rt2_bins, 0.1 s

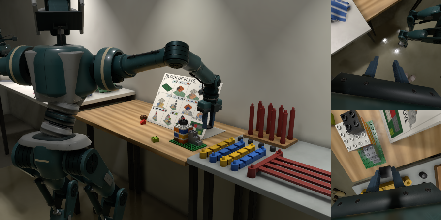R 221 -598 105, 5 6 -100, 79 -62 0, 31. L 285 501 322, 9 -33 -94, -97 -24 -1, 40. Base. Camera -1185 -809 584, 92 27 -28, 28 -96 -1

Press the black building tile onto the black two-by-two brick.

0 130 144 135 129 128 132 255 128 128 128 128 128 128 161 128 128 128
